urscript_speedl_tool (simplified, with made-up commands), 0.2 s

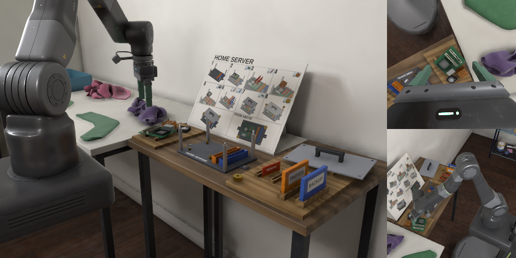R -176 301 1213, -1 100 0, -34 0 94, 103. Base. Camera 446, -1 32 95, 100 2 0

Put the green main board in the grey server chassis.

speedl(in_tool([-0.075, -0.029, 0.090, 0.02, -0.02, -1.55]), a=5)
rq_move(16)
set_base([0.000, 0.000, 0.00])
